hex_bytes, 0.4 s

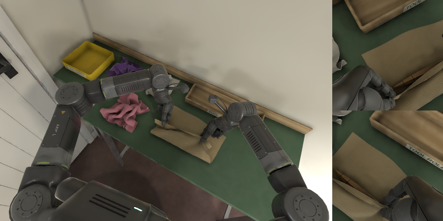R 182 741 320, -53 69 -49, 23 67 70, 0, tips 16 40 125, 24 50 126, 7 49 127, -10 43 56, -22 42 51. L 22 743 396, -14 69 -71, -39 -69 -60, 0, tips 14 -38 125, 23 -48 125, 6 -49 126, -10 -43 56, -22 -42 51. Base. Camera 775, 3 85 52, 100 -4 0

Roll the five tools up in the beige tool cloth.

800800800800800800FFF7F57DD80B80281E8017FA8137F98008008007FC7F380D7FA8038037F6801801FFF8018218118087EE80B8077E1812802803810800800800800800800
